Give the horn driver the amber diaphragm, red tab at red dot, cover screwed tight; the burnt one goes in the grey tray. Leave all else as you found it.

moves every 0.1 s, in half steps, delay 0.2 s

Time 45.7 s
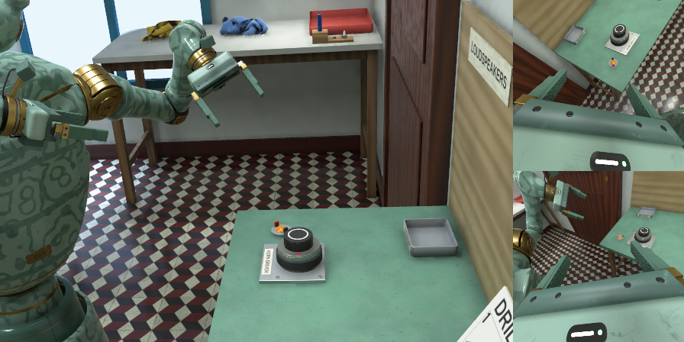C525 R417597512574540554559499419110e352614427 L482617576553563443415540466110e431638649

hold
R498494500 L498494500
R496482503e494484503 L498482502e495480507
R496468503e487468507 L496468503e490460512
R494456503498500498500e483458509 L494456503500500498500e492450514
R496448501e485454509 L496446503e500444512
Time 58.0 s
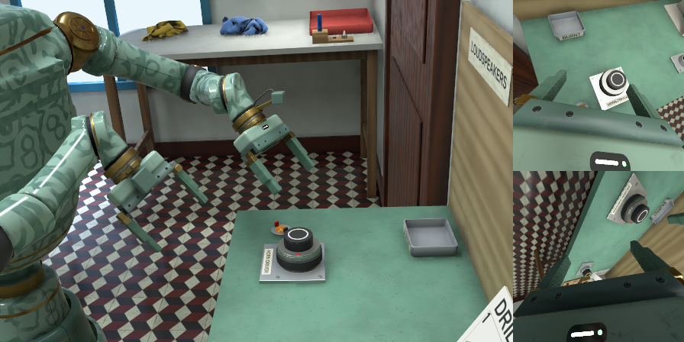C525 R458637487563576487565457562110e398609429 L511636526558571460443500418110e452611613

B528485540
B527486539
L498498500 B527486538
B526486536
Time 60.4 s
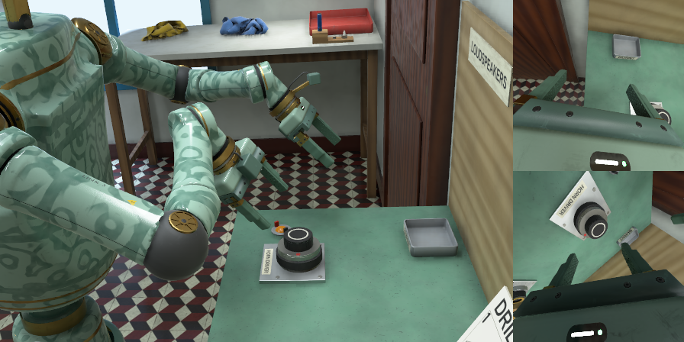C525 R499638500559581510543459581080e464608423 L532636555569571485478500402110e445611613

R516518509502516530500
R516518507502518530500
R514520508500518533500
R514518510500518533500
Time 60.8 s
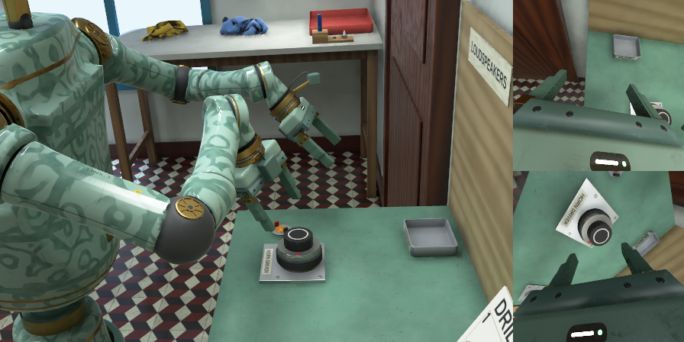C525 R502642502539592504561471574080e466607430 L532636555569571485478500402110e445611613

R514516511500518531500
R514516510500516531500
R514516508501516528500
R509510506502512522500
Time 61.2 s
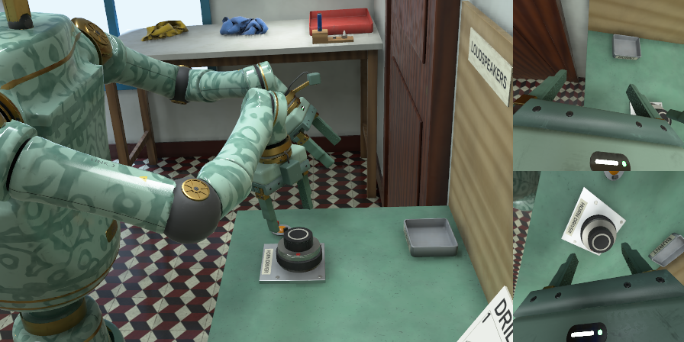C525 R506646504515599500576489564080e468604438 L532636555569571485479500402110e445611613

R505504505501508514500
R502502502
hold
hold
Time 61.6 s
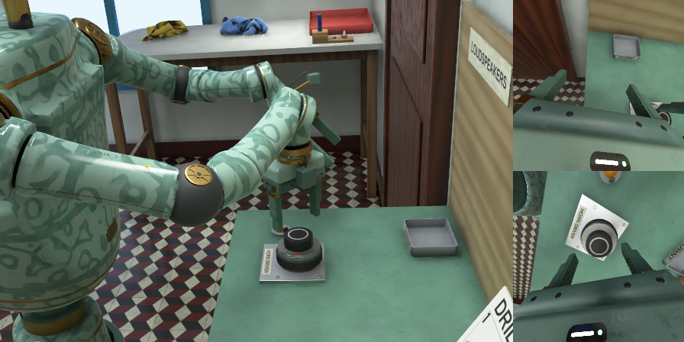C525 R508649505500600500581500558080e468601445 L532636555569571485478500402110e445611613

R500506500500500500495
R500516500500502500500
R500524500502502500500
R500530498502502500500
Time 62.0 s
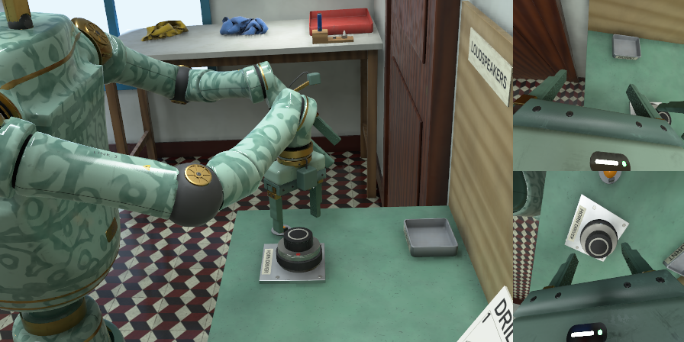C525 R508650506500600500582500558075e468602446 L532636555569571485478500402110e445611613

R500532498502502500500
R498532500502502498500
R498524500502502498500
R500518500
